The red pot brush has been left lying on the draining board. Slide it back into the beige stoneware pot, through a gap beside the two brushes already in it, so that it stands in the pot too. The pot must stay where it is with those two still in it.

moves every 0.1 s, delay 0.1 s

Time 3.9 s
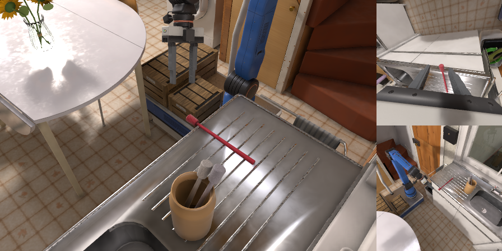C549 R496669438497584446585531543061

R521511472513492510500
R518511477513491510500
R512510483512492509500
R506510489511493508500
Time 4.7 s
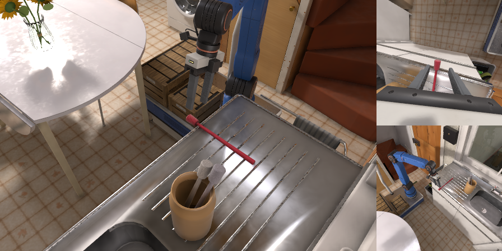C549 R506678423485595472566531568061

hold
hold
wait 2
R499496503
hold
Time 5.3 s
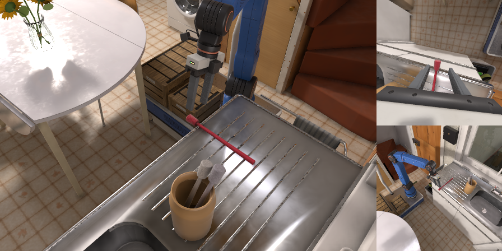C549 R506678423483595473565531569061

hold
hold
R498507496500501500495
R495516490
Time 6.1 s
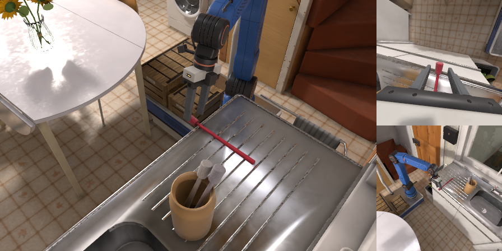C549 R503688419484595474566530569056

R499507499
hold
hold
R500498501500500500460
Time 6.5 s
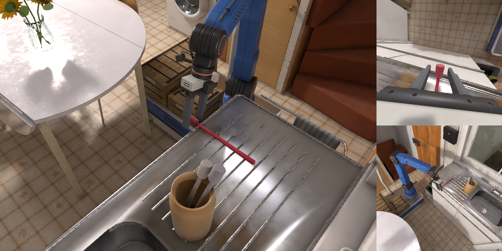C549 R502693417484595474566530569056

R500498501500500500460
R500498501500500500460
hold
R500498501500500500462
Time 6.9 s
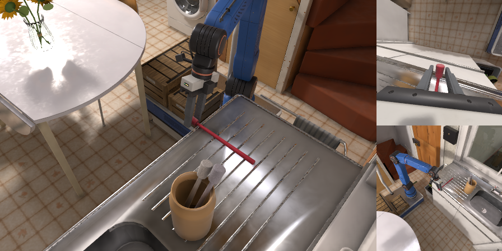C549 R502693417484595474566530569026

hold
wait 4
R499488500499498503500
R498476499499495507500
R496464495499492511500
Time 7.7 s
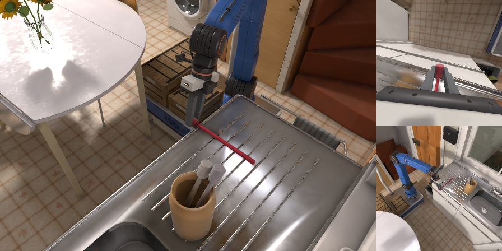C549 R502692417483595473565531569026

R494458490499489514500
R492455485499488515500
R492455484499488515500
R492457482499488515500
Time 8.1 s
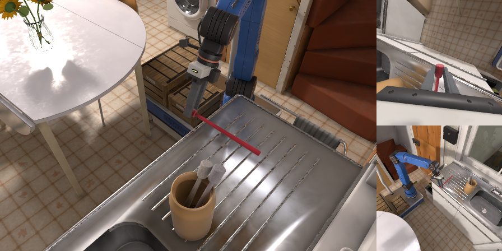C549 R500675412470590469547542578026

R491457482499487516500
R491457480499487516500
R491457479499488516500
R491458478499488516500
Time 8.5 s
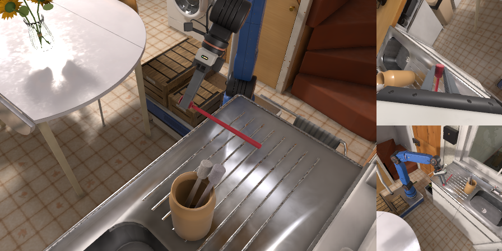C549 R496658404457582462521550584026

R491458477499487516500
R491457477499487516500
R491458476499488515500
R492458475498488515500
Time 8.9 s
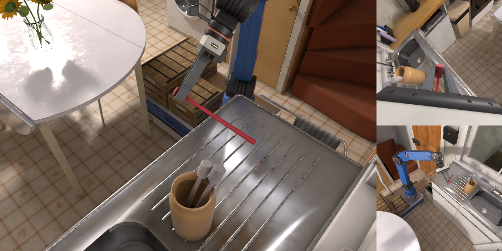C549 R493640394447571453493552585026

R492457474498487516500
R492457474499487516500
R492458473499487516500
R493459472498487516500
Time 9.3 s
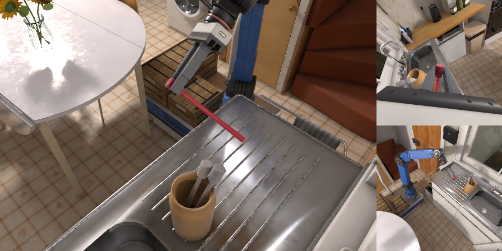C549 R489623382443558442467548581026

R493459471497487515500
R494459470497487515500
R495460469497487515500
R496461468497487516500
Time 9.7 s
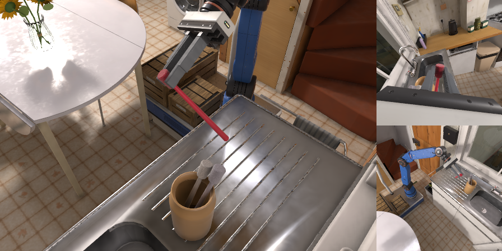C549 R486607369444544430442539572026

R496462467497487516500
R498465465496487515500
R501468464495486514500
R505471462495485514500
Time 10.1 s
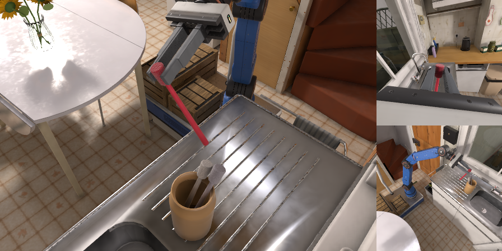C549 R485592354449530419423526558026

R507475460494486513500
R510482460493487511500
R513489463493488510500
R513495472494490507500
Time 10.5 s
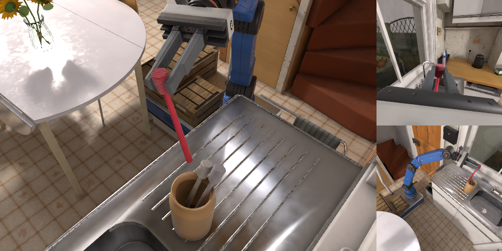C549 R488583337462516409409513540026

R511499481496493504500
R506498492
R503498498499499500500
hold
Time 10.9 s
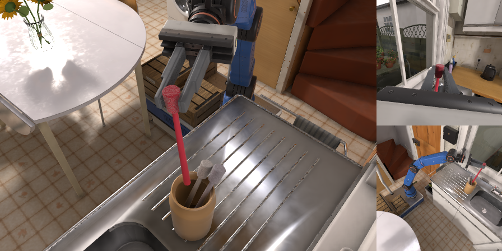C549 R493582328471509405405508530026

R500498502
R499499502
R500505502
R501512503500499499500
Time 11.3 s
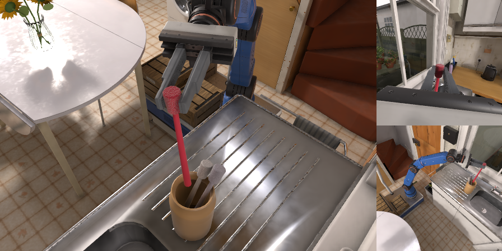C549 R493582328471508405405509530026

R502520503500499498500
R500527502501499496500
R498532500502499496500
R497531500502499495500
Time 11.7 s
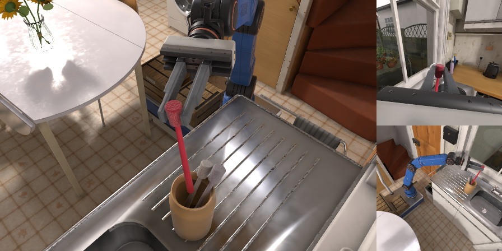C549 R493591328472509404405511529026

R496531499502499495500
R495530498503499495500
R495530498503499494500
R494529497503500494500
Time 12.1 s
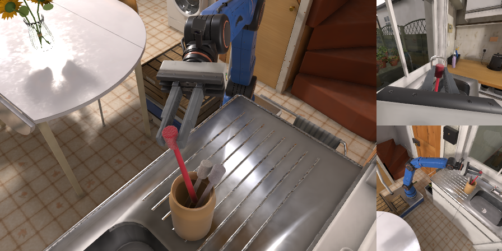C549 R491606327474514404406517528026

R494528498503500494500
R493528497503499494500
R493526498502499494500
R494523498502499494500
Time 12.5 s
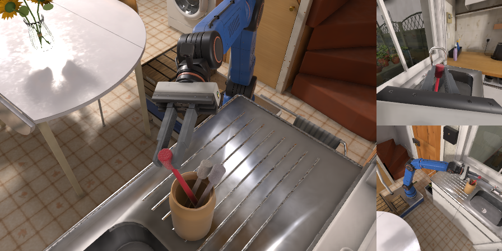C549 R489619325476520405407524528026

R496521499502499495500
R496518499502499496500
R497513499501499497500
R497509500501499497500
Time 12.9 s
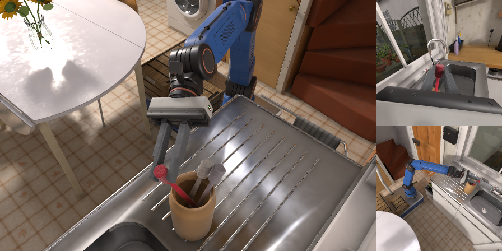C549 R486629323479524405409531528026

R498504501
hold
hold
hold
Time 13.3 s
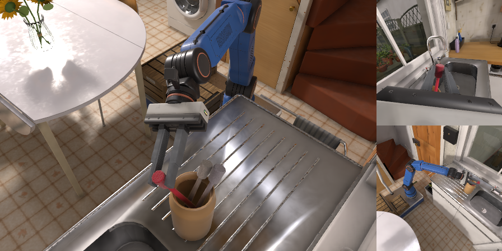C549 R486632323481526405409533527026

R500497502500500500521
hold
hold
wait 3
R501495506
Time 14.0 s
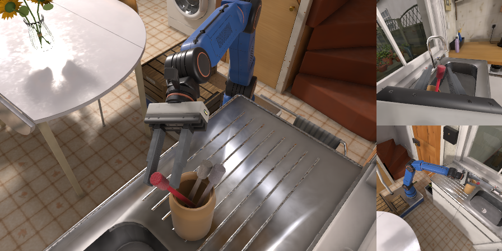C549 R486632323481526405409533527047

R503491514
R505484524499500500520
R507478533
R507473536500500500540
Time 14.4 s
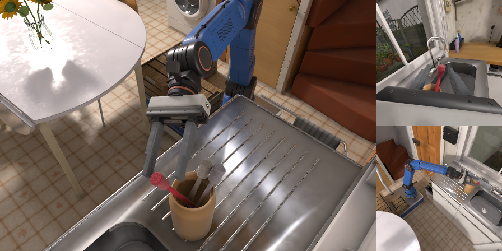C549 R487629328481525405409533527067

R507469534501500500540
R505470528501500500532
R504474521
R502482513
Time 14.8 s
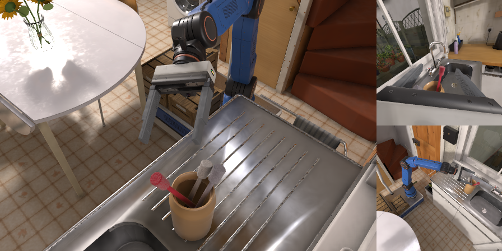C549 R490618341481525405409533527107

hold
hold
hold
hold
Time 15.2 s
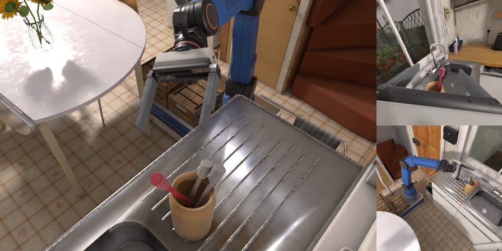C549 R490614344481526405409533527128

R500497502
hold
hold
hold
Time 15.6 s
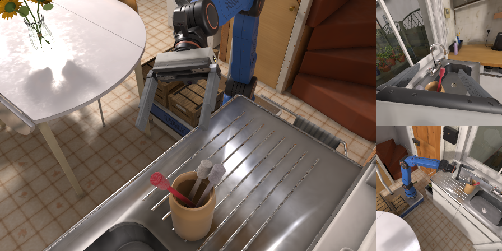C549 R490614344481526405409533527128

hold
hold
hold
hold
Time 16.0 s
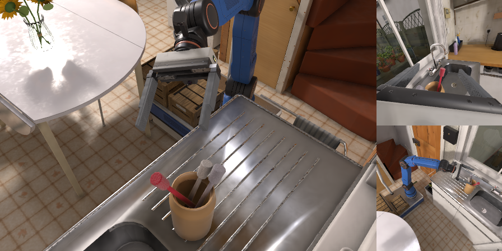C549 R490614344481526405409533527128

done
